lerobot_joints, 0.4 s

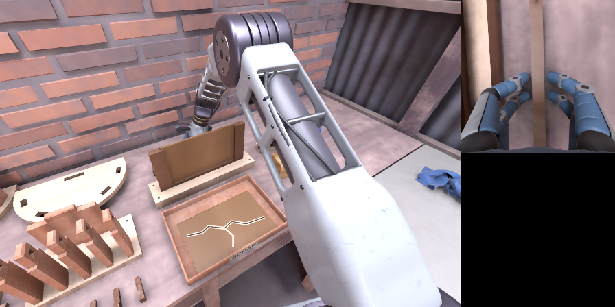R joints -10 57 75 25 54 -25, 926 196 25, -10 33 -94, 95 32 1, 27, tips 18 -21 147, 18 22 147, -18 23 146, -18 -22 147. Torso joints 422. Base. Head -12 41. Camera 289 173 581, 74 -16 -66, -21 -98 0
{"j1.pos": -9.6, "j2.pos": 56.8, "j3.pos": 74.7, "j4.pos": 24.8, "j5.pos": 54.0, "j6.pos": -24.6, "grip.pos": 21, "thumb_x.pos": 18.5, "thumb_y.pos": -21.1, "thumb_z.pos": 146.5, "index_x.pos": 18.4, "index_y.pos": 21.9, "index_z.pos": 146.8, "middle_x.pos": -18.4, "middle_y.pos": 23.2, "middle_z.pos": 146.2, "ring_x.pos": -18.4, "ring_y.pos": -22.1, "ring_z.pos": 146.6, "t1.pos": 422.4, "forward.pos": 0.0, "left.pos": 0.0, "turn_left.pos": 0.0, "pan.pos": -11.9, "tilt.pos": 41.2}

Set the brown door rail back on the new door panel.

{"j1.pos": -9.6, "j2.pos": 57.0, "j3.pos": 74.7, "j4.pos": 24.8, "j5.pos": 53.7, "j6.pos": -24.7, "grip.pos": 10, "thumb_x.pos": 18.5, "thumb_y.pos": -12.9, "thumb_z.pos": 146.5, "index_x.pos": 18.4, "index_y.pos": 14.0, "index_z.pos": 146.8, "middle_x.pos": -18.4, "middle_y.pos": 16.8, "middle_z.pos": 146.2, "ring_x.pos": -18.4, "ring_y.pos": -14.3, "ring_z.pos": 146.5, "t1.pos": 422.4, "forward.pos": 0.0, "left.pos": 0.0, "turn_left.pos": 0.0, "pan.pos": -11.8, "tilt.pos": 41.2}
